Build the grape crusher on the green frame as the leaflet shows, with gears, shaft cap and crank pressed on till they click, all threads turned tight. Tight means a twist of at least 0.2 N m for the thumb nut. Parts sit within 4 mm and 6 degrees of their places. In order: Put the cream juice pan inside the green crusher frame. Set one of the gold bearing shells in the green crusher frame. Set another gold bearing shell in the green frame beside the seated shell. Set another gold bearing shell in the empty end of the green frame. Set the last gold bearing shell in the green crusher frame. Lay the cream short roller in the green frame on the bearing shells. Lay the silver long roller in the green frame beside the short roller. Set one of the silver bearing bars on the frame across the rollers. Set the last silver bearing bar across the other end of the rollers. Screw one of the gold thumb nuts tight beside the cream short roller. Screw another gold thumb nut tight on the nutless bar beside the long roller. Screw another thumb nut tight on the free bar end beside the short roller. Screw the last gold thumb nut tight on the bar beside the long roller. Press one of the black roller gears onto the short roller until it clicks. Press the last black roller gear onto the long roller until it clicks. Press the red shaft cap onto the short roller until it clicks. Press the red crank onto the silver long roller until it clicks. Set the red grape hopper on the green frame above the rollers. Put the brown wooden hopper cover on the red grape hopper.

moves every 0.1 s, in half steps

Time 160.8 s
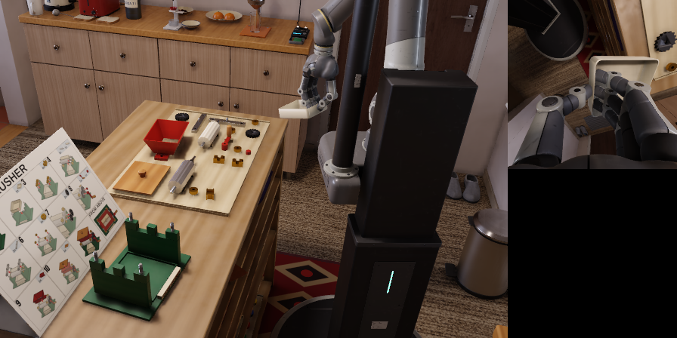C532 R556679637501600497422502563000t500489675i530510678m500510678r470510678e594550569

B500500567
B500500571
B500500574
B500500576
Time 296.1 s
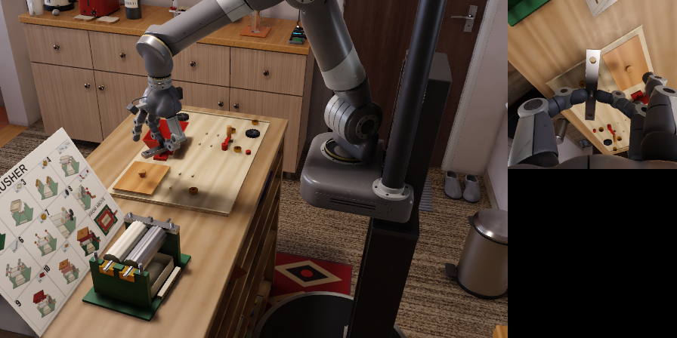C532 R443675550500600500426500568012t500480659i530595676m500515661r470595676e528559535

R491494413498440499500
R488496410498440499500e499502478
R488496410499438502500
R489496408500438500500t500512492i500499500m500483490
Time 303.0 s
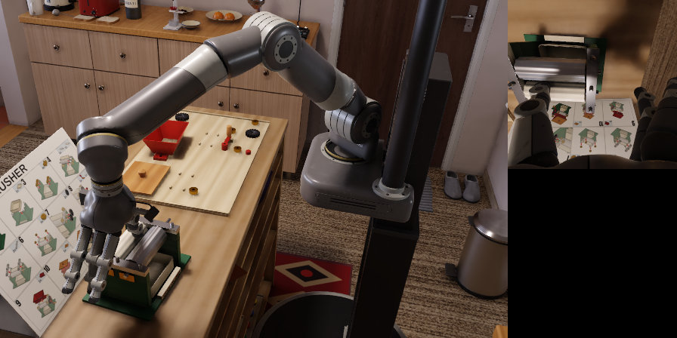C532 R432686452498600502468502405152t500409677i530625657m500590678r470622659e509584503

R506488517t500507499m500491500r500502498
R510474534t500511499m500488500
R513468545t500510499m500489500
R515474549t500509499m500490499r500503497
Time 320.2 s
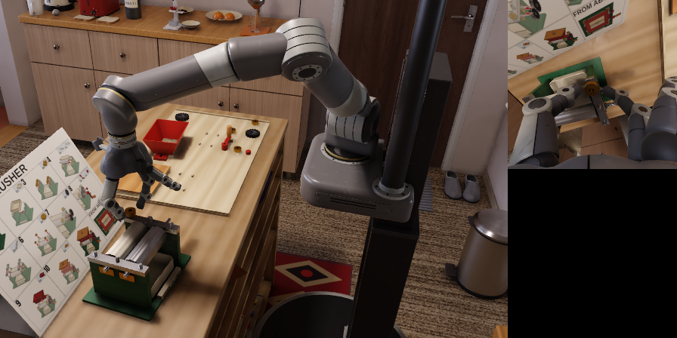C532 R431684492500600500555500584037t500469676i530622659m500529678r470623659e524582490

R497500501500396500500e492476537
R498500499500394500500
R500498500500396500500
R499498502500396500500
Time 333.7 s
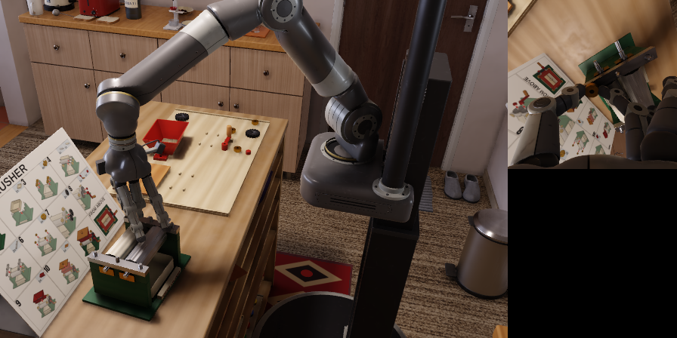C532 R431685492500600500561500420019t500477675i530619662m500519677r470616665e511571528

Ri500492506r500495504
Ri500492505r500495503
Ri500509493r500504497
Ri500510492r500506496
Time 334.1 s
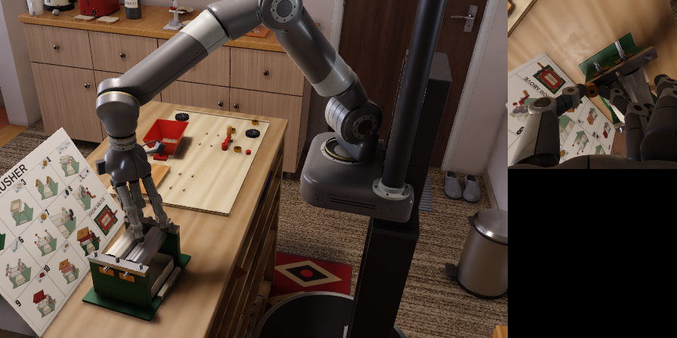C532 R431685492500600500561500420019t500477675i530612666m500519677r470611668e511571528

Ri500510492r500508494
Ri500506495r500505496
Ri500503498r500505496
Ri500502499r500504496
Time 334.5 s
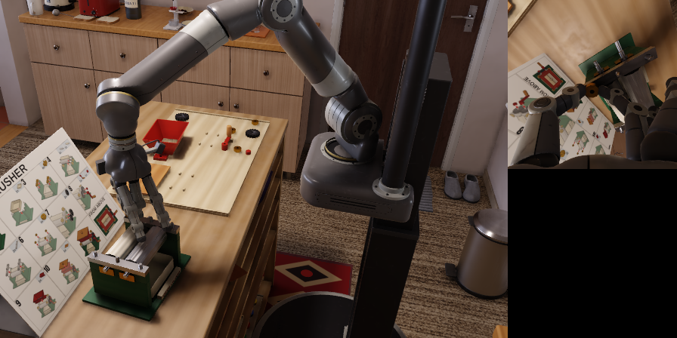C532 R431685492500600500561500420019t500477675i530624657m500519677r470619662e511571528

hold
hold
hold
hold
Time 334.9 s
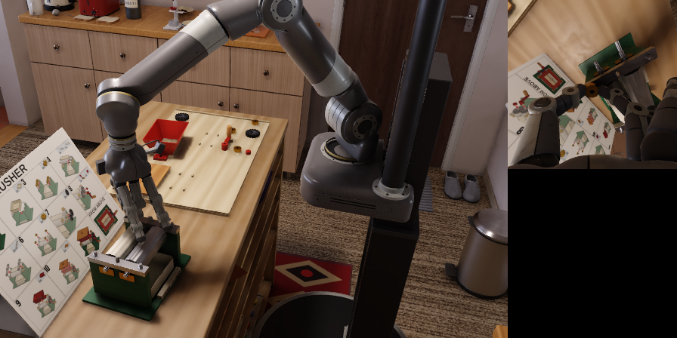C532 R431685492500600500561500420019t500477675i530624657m500519677r470617664e511571528

R501498498500530500500
R501498498500560500500
R501498498500582500500
R501498498500600500500e511500469
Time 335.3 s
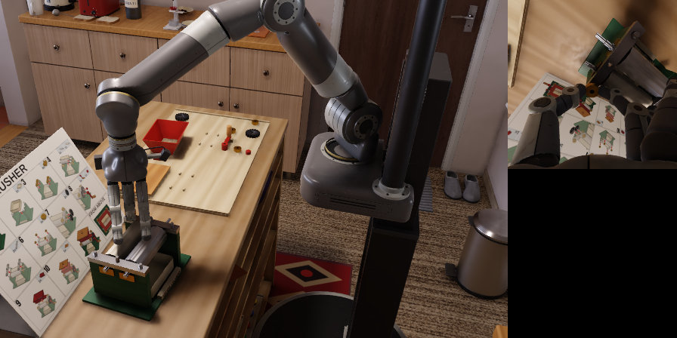C532 R431685492500600500515500401019t500477675i530624657m500519677r470617664e512571525

R501498498500606500500
R501498498500606500500
R501498498500606500500
R501498498500606500500
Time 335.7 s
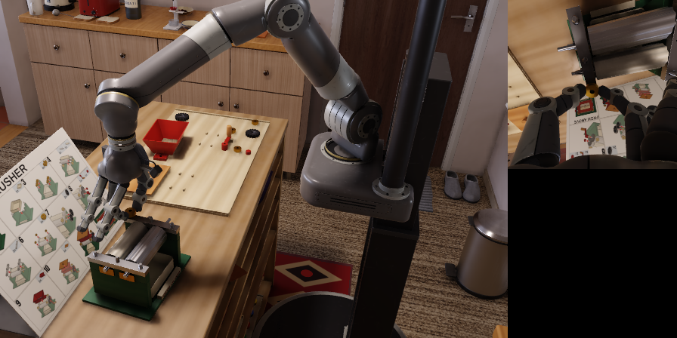C532 R431685492500600500437500422019t500477675i530624657m500519677r470617664e515571519

R500498500500606500500
R500498500500606500500e510506467
R500498500500606500500
R500498500500606500500
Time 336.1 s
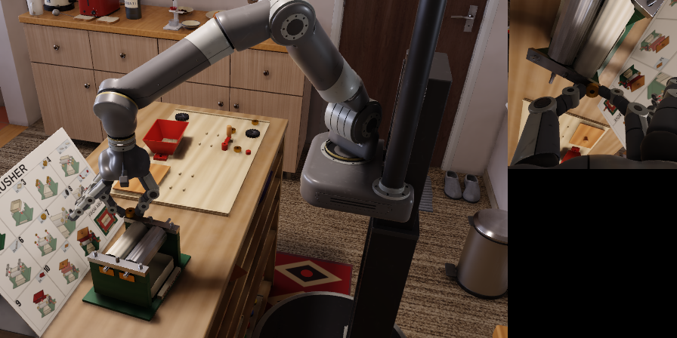C532 R431685492500600500400500494019t500477675i530624657m500520677r470617664e517572512

R500498500500606500500
R500498500500610500500
R500498500500610500500e513514462
R500498500500610500500
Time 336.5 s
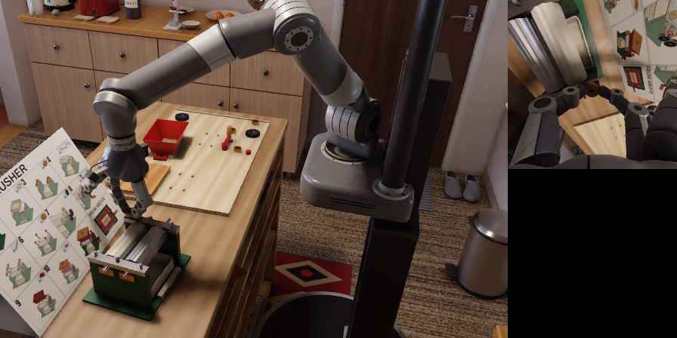C532 R431685492500600500423500563019t500478675i530624657m500520677r470617664e519575505

R499498497500612500500
R500498500500612500500
R500498500500610500500
R502498501500612500500e512524456
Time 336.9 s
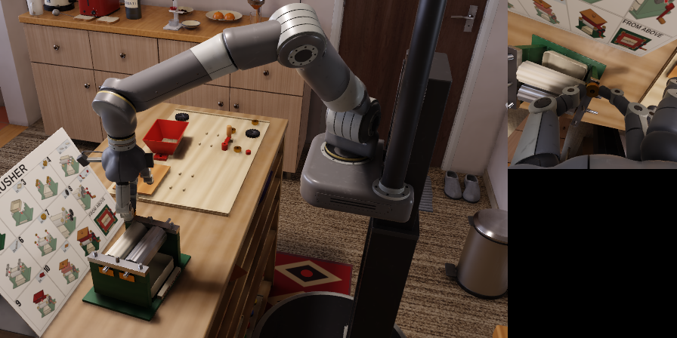C532 R431685492500600500509500600019t500478675i530624657m500520677r470617664e522579497

R502498501500612500500
R502498501500610500500
R502498501500612500500
R502498501501612498500
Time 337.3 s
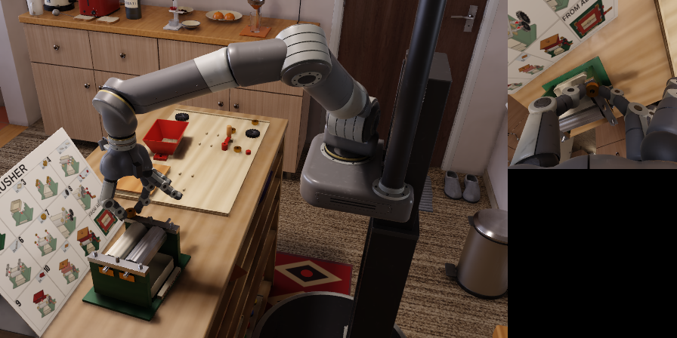C532 R431685492500600500582500557019t500478675i530624657m500520677r470617664e525585487

R502498501501600498500
R502498501500582500500
R502498501500554500500
R502498501500524500500
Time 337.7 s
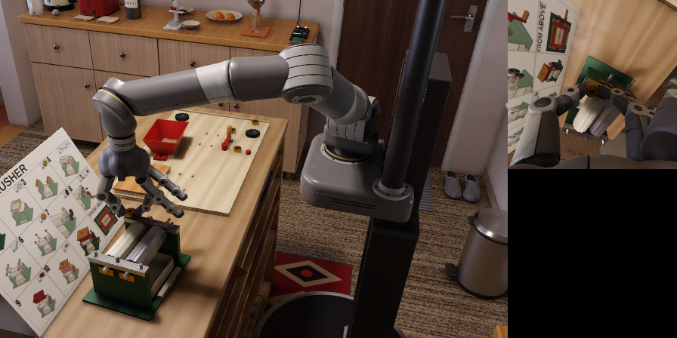C532 R431685492500600500600500509019t500478675i530624657m500520677r470617664e526592480

hold
hold
Rt500514495i500502498m500480492r500503497
Rt500505499i500501499m500493498r500501499
Rt500499500i500499500m500501500r500501499
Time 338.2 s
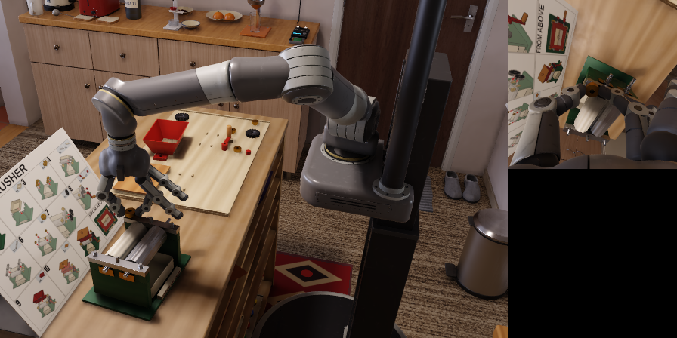C532 R431685492500600500600500507020t500477676i530625657m500520678r470614666e526592480

Rt500498500i500499501m500502500
Rt500497499m500503499r500503498
Rt500497499m500504499
Rt500494500m500506501r500507494
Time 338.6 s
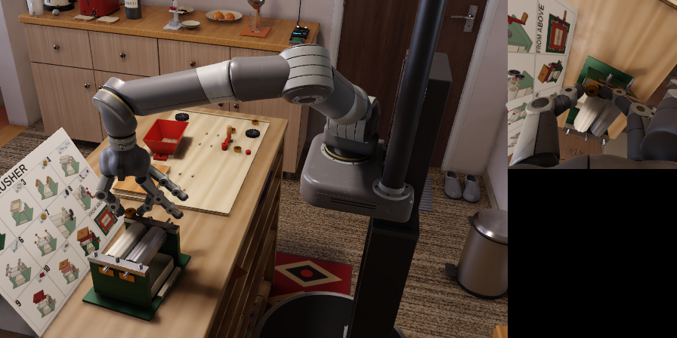C532 R431685492500600500600500507026t500474675i530624657m500523677r470615666e526592480

Rm500505501r500507494
hold
Rm500502500r500505496
Rr500505496
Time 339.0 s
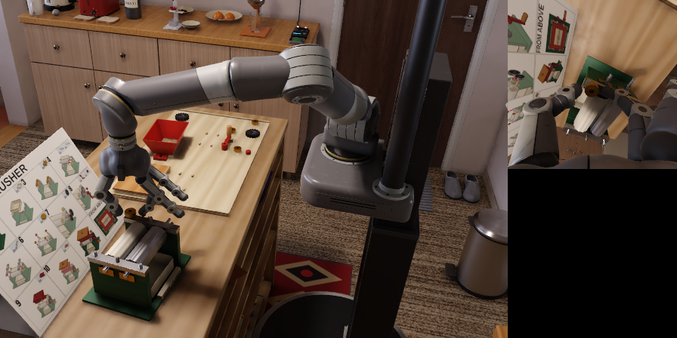C532 R431685492500600500600500507036t500469676i530624657m500528678r470619662e526592480

Ri500500499r500505496
R500498500500494500500r500505496e502504497
R500496500500472500500i500501499
R500496500500444500500
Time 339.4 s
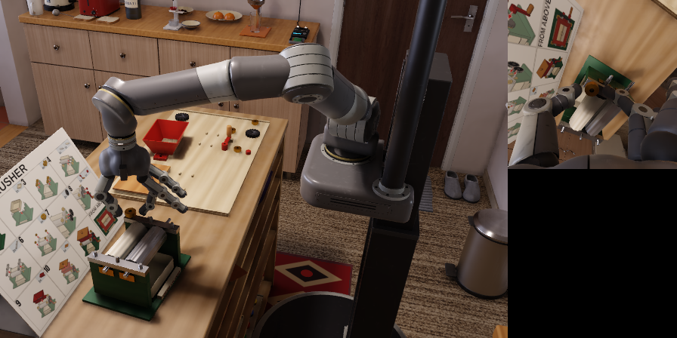C532 R431685492500600500597500522037t500469676i530625656m500529678r470624658e526592480

R501496503500418500500
R499496502500400500500
R499496502499392502500
R499498502499390502500
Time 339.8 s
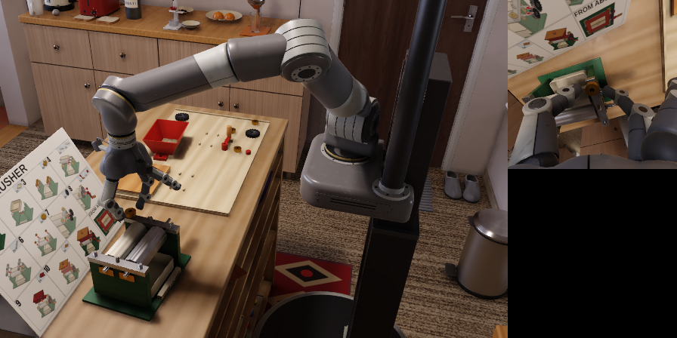C532 R431684492500600500562500578037t500469676i530625657m500529678r470624657e524583489

R500498500500392500500
R498498499500392500500
R498500499500392500500
R500500500500392500500e491482534
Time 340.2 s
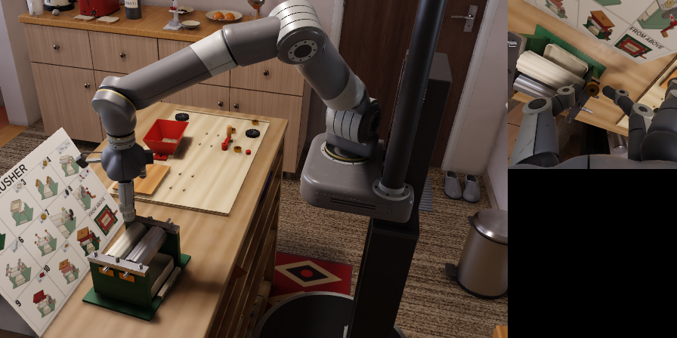C532 R431684492500600500472500596037t500469676i530625657m500529678r470625657e522577499

R500498500500392500500
R500498500500392500500
R499500502499392502500
R500500500498392499500
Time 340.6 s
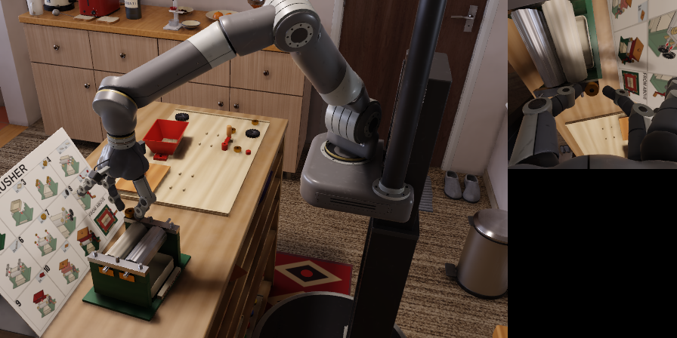C532 R430684492500600500415500552037t500469676i530625657m500529678r470625657e519574507

R500500500500392500500
R498498499500392500500e492492525
R501498498500392500500
R501500498500392500500
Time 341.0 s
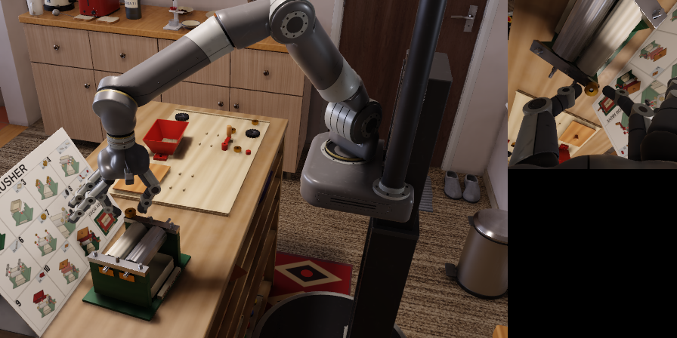C532 R430684491500600500408500461037t500469676i530625657m500529678r470625657e517572514

R500500500500394500500
R500500500500396500500
R503500499500396500500
R503500499500396500500
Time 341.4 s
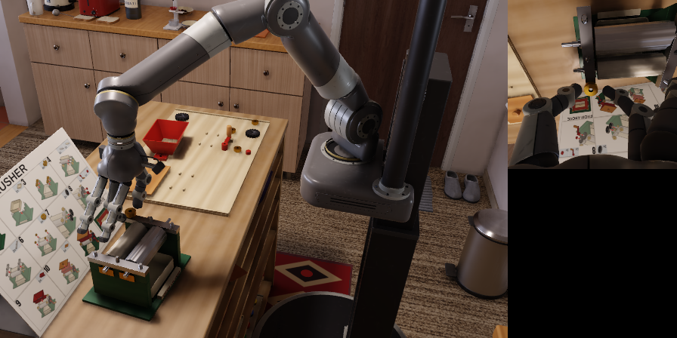C532 R431684491500600500466500406037t500469676i530625657m500529678r470625657e514571520

R502500501500398500500e493500519
R502502501500398500500
R500504500500408500500
R500504500500426500500
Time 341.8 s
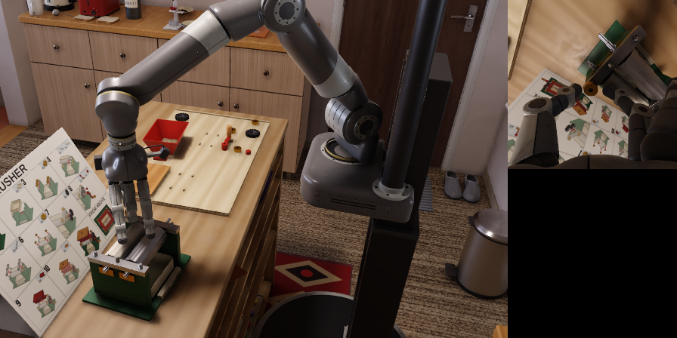C532 R431685491500600500538500408037t500469676i530625657m500529678r470625657e513571525

R500504500500454500500
hold
R500500500500498500500
hold
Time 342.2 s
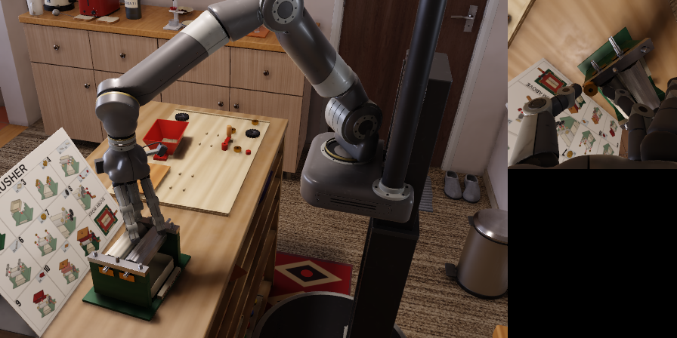C532 R431685491500600500551500414036t500469676i530625657m500529678r470625657e512571527

Rt500501500m500499500
R501500503t500505500m500496500
R501500505
Rt500505500m500496500
Rt500505500m500496500
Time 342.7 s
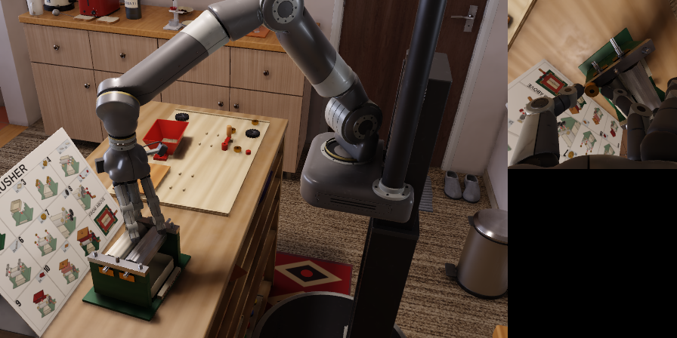C532 R431685492500600500551500414028t500473676i530625657m500525678r470625657e512571527

Rt500505500m500496500
Rt500499500m500496500
Rt500501500m500499500
Rt500509497i500496504m500488496r500497503
Rt500517494i500493506m500478491r500493506
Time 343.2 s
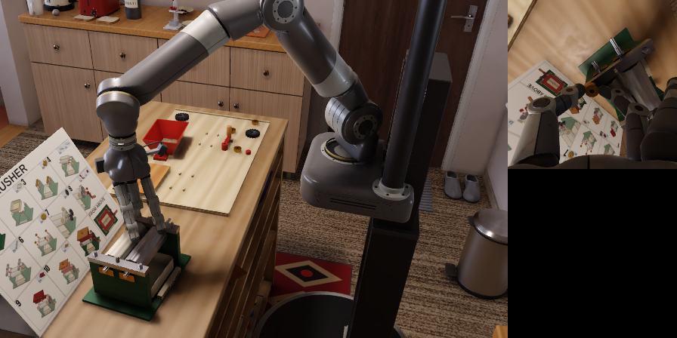C532 R431685492500600500551500414022t500476676i530623658m500521678r470623658e512571527

Rt500520492i500493506m500473488r500493506
Ri500492506r500492506
Rt500519492i500492506m500473488r500492506
Rt500519493i500503497r500501499
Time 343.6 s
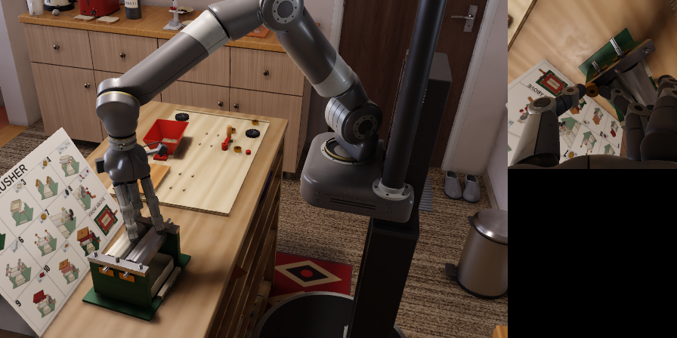C532 R431685492500600500551500414021t500477675i530614666m500521677r470614666e512571527

Ri500510492r500509492
Rr500509493
Ri500507494r500509492
hold
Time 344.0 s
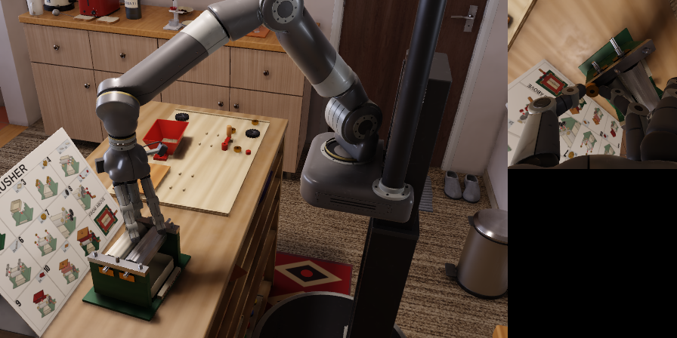C532 R431685492500600500551500414021t500477675i530625657m500521677r470624658e512571527

Rr500503497
hold
hold
hold
hold
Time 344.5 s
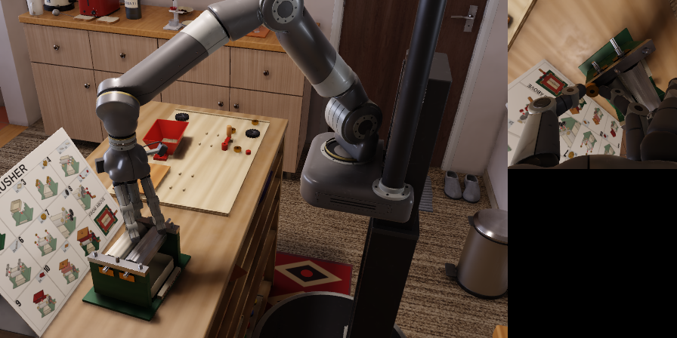C532 R431685492500600500551500414021t500477675i530626656m500521677r470625657e512571527

R501500498500528500500
R501500498500560500500
R501500498500582500500
R501500498500596500500
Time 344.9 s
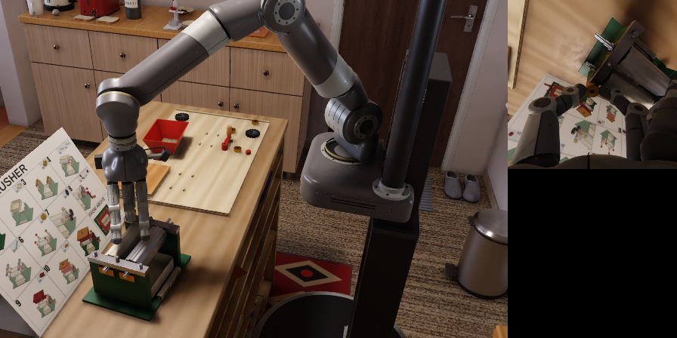C532 R431685492500600500522500403021t500477675i530626656m500521677r470625657e513571525

R501500498500602500500e511502469
R501500498500604500500
R501500498500604500500
R500500500500604500500
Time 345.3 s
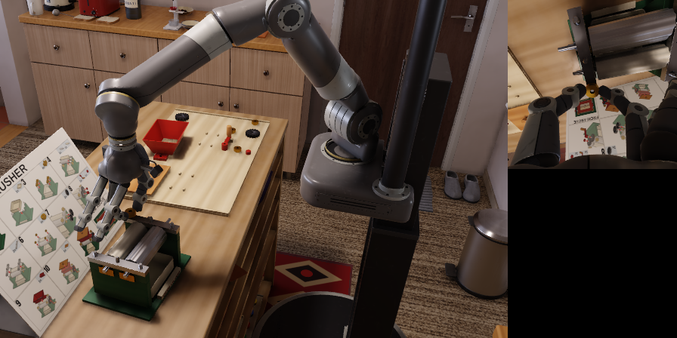C532 R431685492500600500446500416021t500477675i530626656m500521677r470625657e515571518

R500500500500606500500
R501500498500608500500e510506467
R500498500500608500500
R500498500500608500500
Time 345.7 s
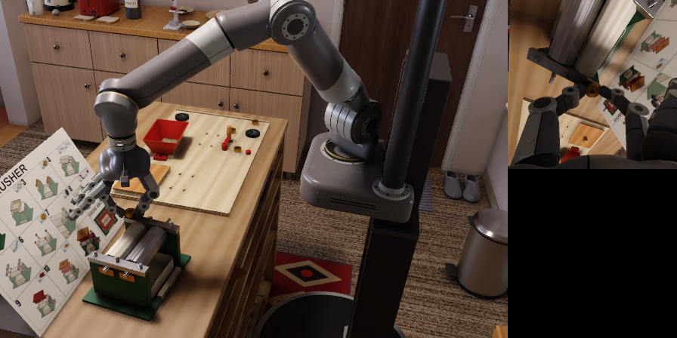C532 R431685492500600500400500493021t500477675i530626656m500521677r470625657e517573512

R500500500500610500500
R500500500500608500500e511512462
R500498500500608500500
R501500498500610500500r500504496
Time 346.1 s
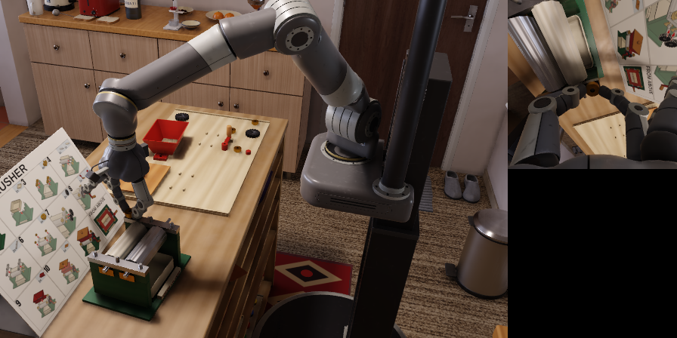C532 R431685492500600500429500570019t500478675i530626656m500520677r470625657e520575504

R498500496500610500500t500511496
R498500499500608500500r500503497
R498500499500608500500e512524456
R500500500500608500500
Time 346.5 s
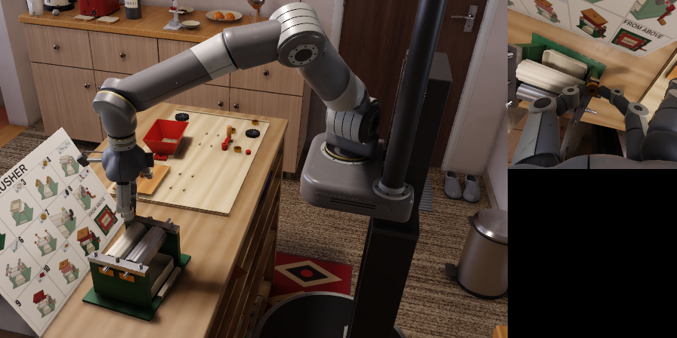C532 R431685492500600500506500600019t500477675i530626656m500520677r470627655e522579496

R498500499500608500500t500512496
R498500499500610500500
R500500500500610500500
R500500500500608500500
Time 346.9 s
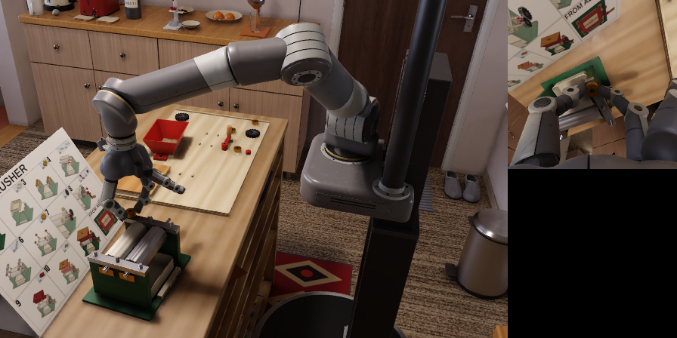C532 R431685492500600499579500561019t500477676i530626656m500520677r470627655e525586486

R499500502500594500500e506540459
R499500502501576498500
R499500502501546498500
R499500502500518500500
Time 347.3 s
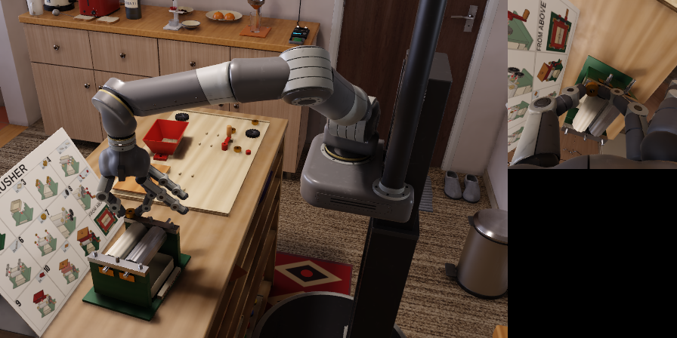C532 R431685492500600500600500510019t500477676i530626656m500519677r470627655e526593479

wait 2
Rt500508497m500483493r500501499
Rt500502500m500496499
Rt500499500m500501500r500501500
Rt500498500m500502500
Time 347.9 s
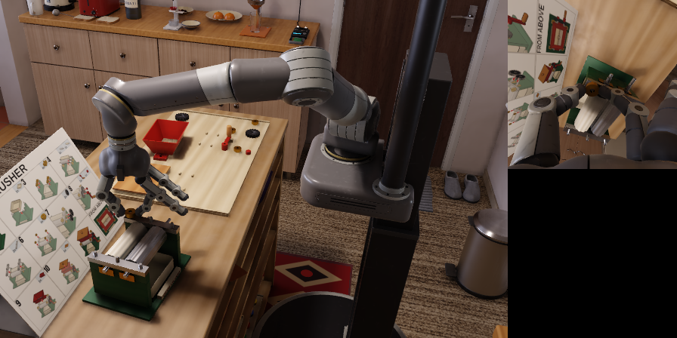C532 R431685492500600500600500506023t500476676i530626656m500522678r470627655e526593479

Rt500496500m500503500
Rt500494500m500504500
Ri500499501m500506500r500499501
Rt500496500r500498502
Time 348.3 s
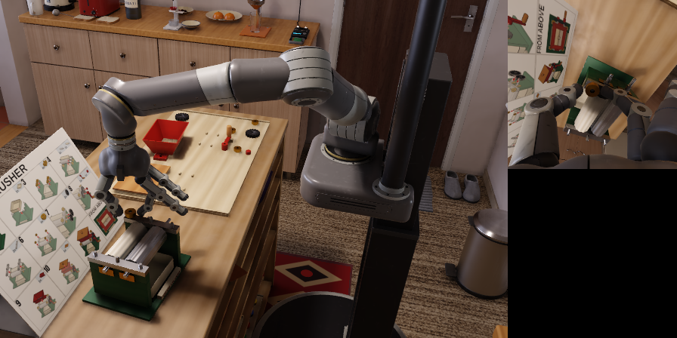C532 R431685492500600500600500506031t500471676i530626656m500526678r470627655e526593479

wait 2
Rr500499501
R502498501
R502498501500490500500
R500496500500464500500
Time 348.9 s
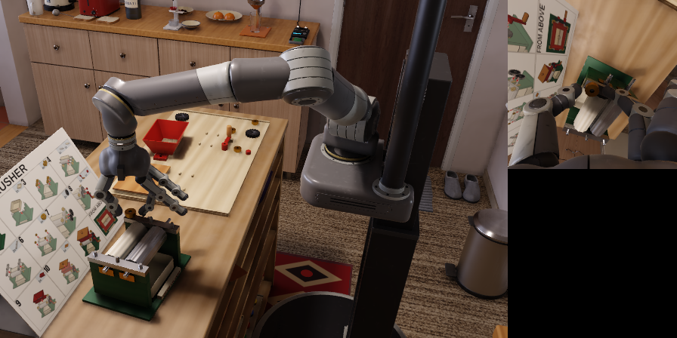C532 R431685492500600500600500510036t500469676i530625657m500529678r470625657e526592480

R500496500500436500500
R500496500500410500500
R500496500500394500500
R500496500500388500500
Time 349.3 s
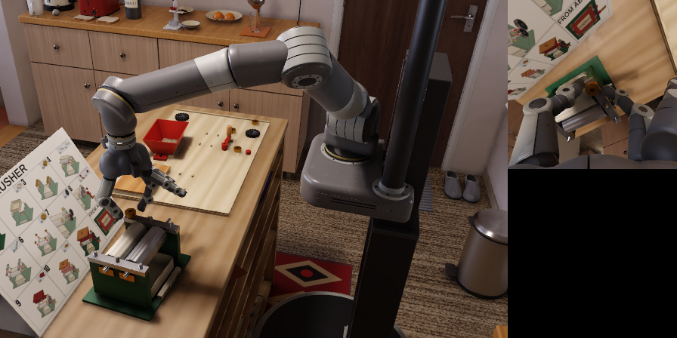C532 R431684492500600500573500568036t500469676i530625657m500529678r470625657e525585487

R500498500500388500500
R500498500499388502500
R499498502499388502500
R499498502500388500500e490480536
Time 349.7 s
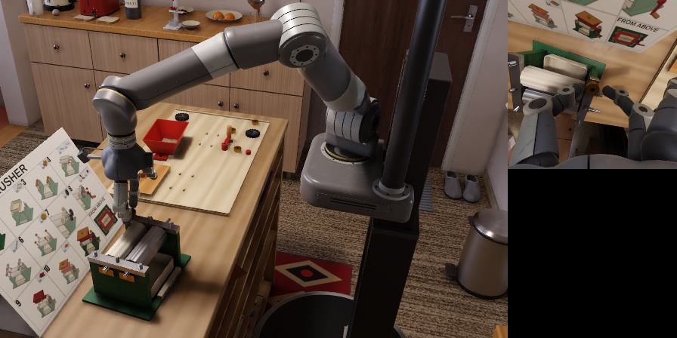C532 R431684492500600500495500600036t500469676i530625657m500529678r470625657e522578498

R500500500500388500500
R501500498500390500500
R499498502500392500500
R499498502500394500500
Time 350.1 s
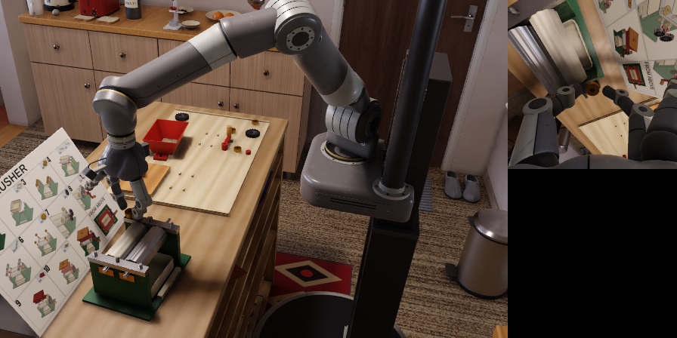C532 R431684492500600500421500561036t500469676i530625657m500529678r470625657e520574506

R498500499500394500500
R501500498500394500500
R501500498500394500500e492494525
R500500500500394500500
